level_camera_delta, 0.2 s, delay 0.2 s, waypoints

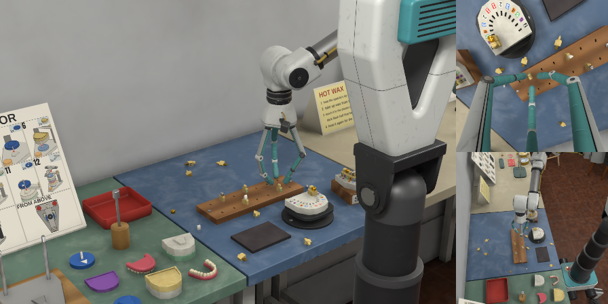R 114 815 1618, 0 100 0, -92 0 40, 27, tips 0 -20 199, 17 10 199, -18 10 199. Base. Camera 869, 0 42 91, 100 1 0

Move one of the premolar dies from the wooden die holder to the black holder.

R501512499500500500501t500500500i500500500m500500500 B500500500
